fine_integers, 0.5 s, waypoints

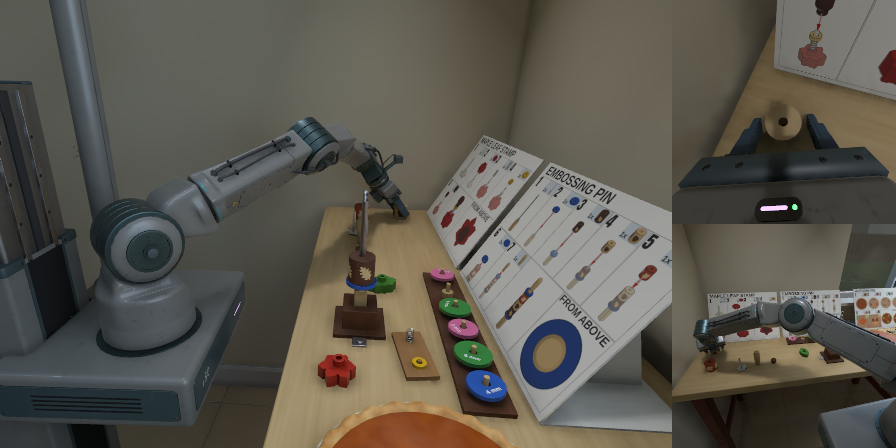R 573 633 28, 59 22 -78, 35 -93 0, 64. Camera 375 -569 409, 0 94 -34, 100 1 3
57282,63253,2757,-28046,-5133,-9931,6399

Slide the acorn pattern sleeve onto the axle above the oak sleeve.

57245,63207,2804,-28042,-5094,-9959,3299
